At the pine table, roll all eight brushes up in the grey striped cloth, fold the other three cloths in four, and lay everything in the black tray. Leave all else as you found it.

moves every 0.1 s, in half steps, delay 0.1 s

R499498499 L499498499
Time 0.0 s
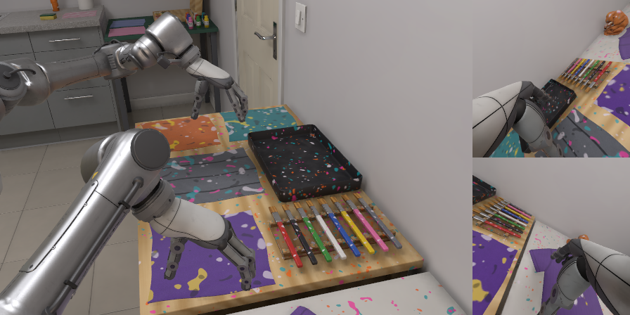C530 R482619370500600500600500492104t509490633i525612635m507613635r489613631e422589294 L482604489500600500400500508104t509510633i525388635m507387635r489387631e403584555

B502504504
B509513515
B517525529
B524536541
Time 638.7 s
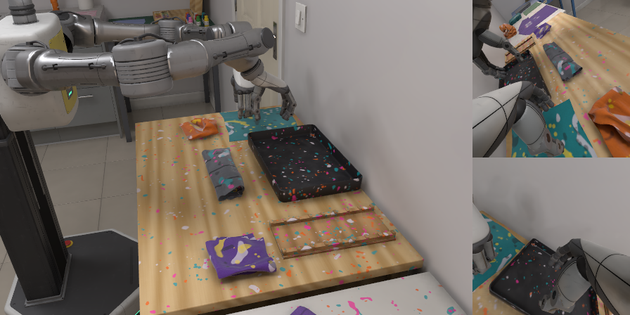C530 R518620525495600506597504523062t512512634i525590636m506590636r489591631e449556442 L495631569490596527472471592068t512491634i525407635m507407635r488406632e434584639

R497500511 L503498547494472500500t500502500i500498500m500498500r500498500
R495502513t500498500i500502500m500502500r500502500 L505498551492468500500i500499500r500499500
R497502514503502500500t500498500i500502500r500502500 L504498554492464500500t500502500i500498500m500498500r500498500
R498502516t500498500i500502500m500502500r500502500 L506498555492464500500i500499500r500499500
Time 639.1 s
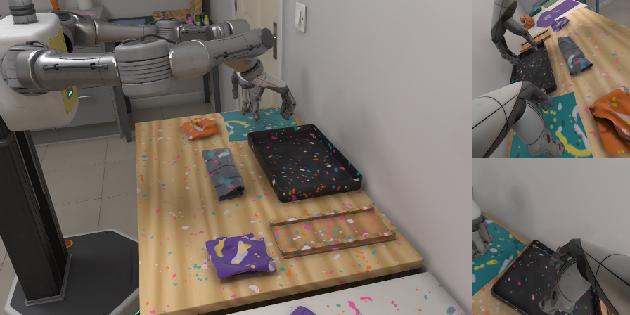C530 R518620528495600507597503522067t512510634i525592636m506592636r488593631e450557444 L496631580484597518450476583072t511493634i525405635m507405635r488404632e428587650

R498502516t500498500i500502500m500502500r500502500 L506500555492462500500t500502500i500498500m500498500r500498500
R497502517501500499500t500498500i500502500m500502500r500502500 L505500551492462497500i500499500r500499500
R495502518t500498500i500502500m500502500r500502500 L506498547492464497500t500502500i500498500r500498500
R495504518501500499500t500498500i500502500m500502500r500502500 L506498541494466497500i500499500r500499500
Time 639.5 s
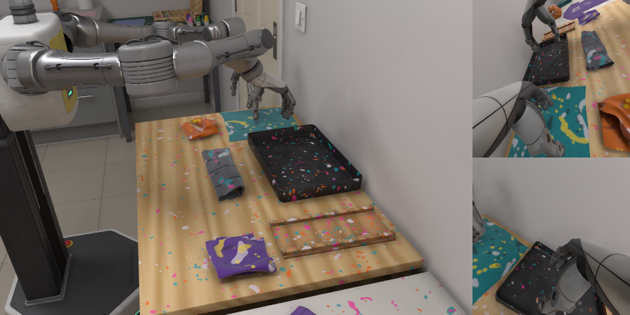C530 R518621530495600509598503522070t512508634i525594636m506594636r488595631e451557445 L498631589482598508431481570075t511495634i525403635m507403635r488403632e424589657

R498504518t500497500i500502500m500502500r500502500 L506498536494468497500t500502500i500499500m500499500r500499500
R497504520503500500500m500502500 L508500528494470497500
R497504525t500498500i500502500m500502500r500502500 L508500526496470496500i500499500m500498500r500499500
R496506531501500499500 L509500521494470494500
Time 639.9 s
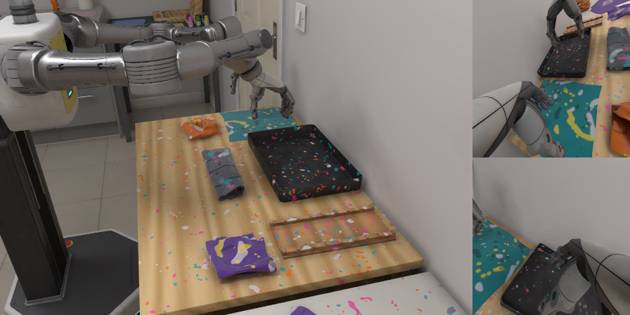C530 R518623535495599510598502522076t511505634i525597636m506597636r488597631e453559448 L500631596483599499415486550078t511496634i525402636m507402635r488402632e418592664

R496506537503500497500t500498500i500502500m500502500r500502500 L508502520494468494500t500501500i500498500r500498500e488512511
R495508541 L509502521494468494500e490510510
R493510545503500500500t500498500i500502500m500502500r500502500 L509504521497468494500t500502500m500499500
R495510547503500500500 L508506520497468494500
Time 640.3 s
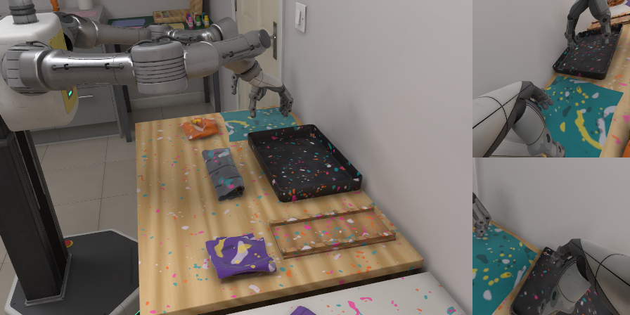C530 R517624543496599511598501522079t511504634i525598636m506599636r488599631e455560452 L502632600488599493406491532080t511497634i525400636m507401635r488400632e416594666

R495510549t500498500 L508506517496468493500i500499500m500498500r500499500
R495510549503500497500m500501500 L508504517496468493500
R495512547i500502500m500502500r500502500 L508506517496470496500t500501500i500498500r500498500
R493512545503500500500 L508506514496472496500i500499500
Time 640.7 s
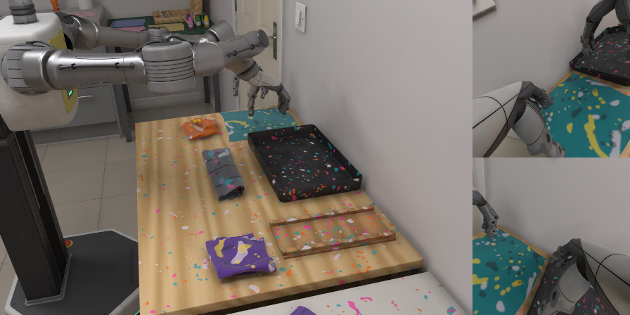C530 R517627553497599513598500522082t511502634i525600636m506600636r488600632e459562460 L505633604494599488400495509083t511498634i525400636m507399635r488399632e414598668

R495514544503500500500t500499500m500502500 L508508511497474494500t500501500i500499500m499499500
R496514540 L507508510499476496500
R496516534501500499500t500498500i500501500m500501500r500501500 L505508509499480496500t500501500i500499500m500498500r500499500
R497516528 L506508506499486496500i500499500
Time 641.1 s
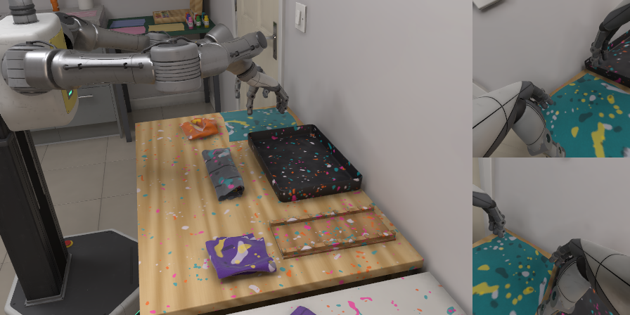C530 R516631562497599515598500522085t510501634i525601636m506602636r488602632e461564467 L507635606500599485401498490085t510500634i525399636m506398635r488398632e413602667

R495516521501500499500 L503510503500488497500
R497518517 L503512500500492497500
R497522511 L501514499500494497500
R498526510 L501518499501494499500
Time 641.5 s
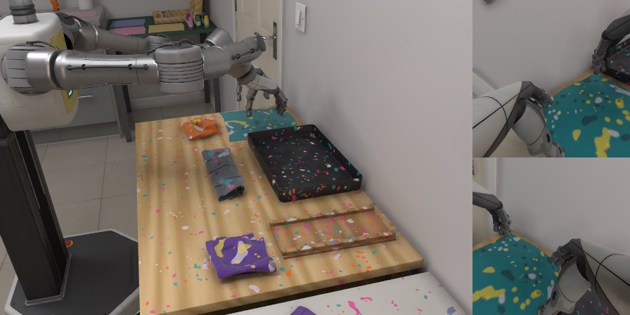C530 R516635566497599515598500522087t510499634i525602636m506602636r488603632e463567472 L509638607503599484402500483087t510500634i525398636m507397635r488397632e413605666

R498528507500500497500 L502522496
R498528507 L502522496500496500500
R497528506 L502522496
R497528506 L500522497500498497500
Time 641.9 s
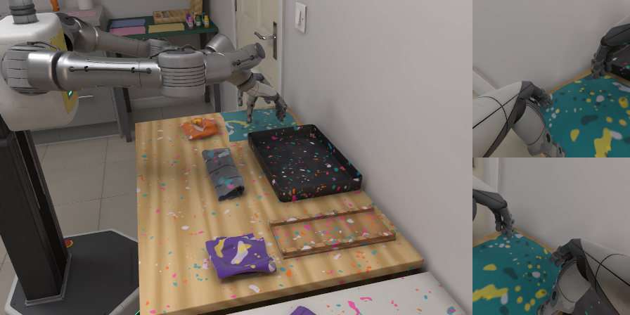C530 R516641568498599515598499522087t510499634i525602636m506602636r488603632e463570474 L509642606504599485402501479087t510500634i525398636m507397635r488397632e413608664

R499526501 L499520499e500508494
R497522500 L499518499
R497518500 L499516499
R497518500 L496518498
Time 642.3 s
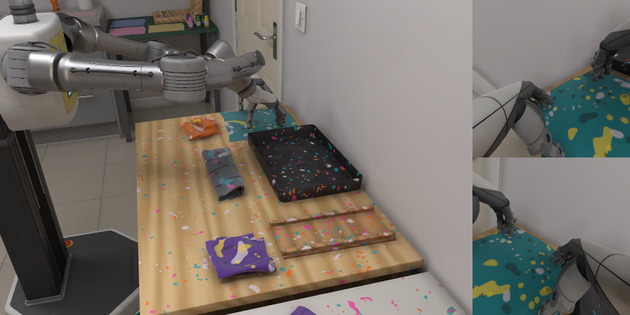C530 R516647569498599515598499522087t510499634i525602636m506602636r488603632e463573475 L510647606505599485402502479087t510500634i525398636m507397635r488397632e412610663

R499516499 L497516500
R497512500 L497512500
R497508500 L499506499
hold
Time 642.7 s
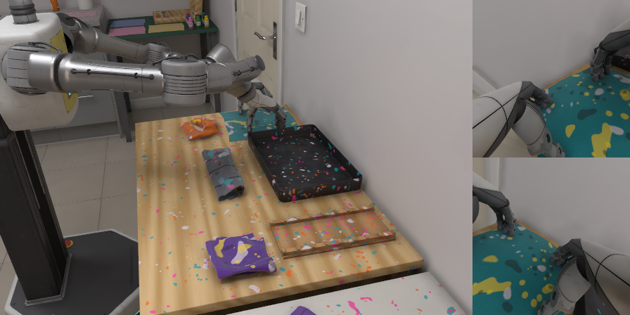C530 R516650569498599515598499522087t510499634i525602636m506602636r488603632e463575476 L510650606505599485402502479087t510500634i525398636m507397635r488397632e411612663

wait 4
R499498499
hold
R499498499 L499498499
hold
hold
hold
R497500500 L497500500
R497502500
